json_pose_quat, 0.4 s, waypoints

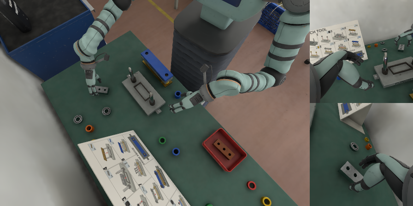R 593 -247 860, 0 0 -100, 84 54 0, 56, tips 13 5 105, 20 74 105, 6 74 105. L 434 120 966, 7 -56 -82, -100 1 -9, 60, tips 13 -3 104, 20 -75 105, 5 -75 106. Base. Camera 652 231 1560, -24 -27 -93, -66 75 -5
{"right": {"position": [0.593, -0.247, 0.860], "rotation": [0.001, -0.478, -0.878, 0.000], "gripper": 0.056, "thumb": [0.013, 0.005, 0.105], "index": [0.020, 0.074, 0.105], "middle": [0.006, 0.074, 0.105]}, "left": {"position": [0.434, 0.120, 0.966], "rotation": [0.179, 0.663, -0.687, 0.237], "gripper": 0.060, "thumb": [0.013, -0.003, 0.104], "index": [0.020, -0.075, 0.105], "middle": [0.005, -0.075, 0.106]}, "base": [0.000, 0.000, 0.000]}

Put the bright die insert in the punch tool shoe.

{"right": {"position": [0.593, -0.248, 0.848], "rotation": [0.001, -0.479, -0.878, 0.000], "gripper": 0.049, "thumb": [0.013, 0.008, 0.105], "index": [0.020, 0.069, 0.105], "middle": [0.006, 0.069, 0.105]}, "left": {"position": [0.433, 0.120, 0.966], "thumb": [0.012, -0.003, 0.104], "index": [0.020, -0.076, 0.106], "middle": [0.005, -0.076, 0.106]}}
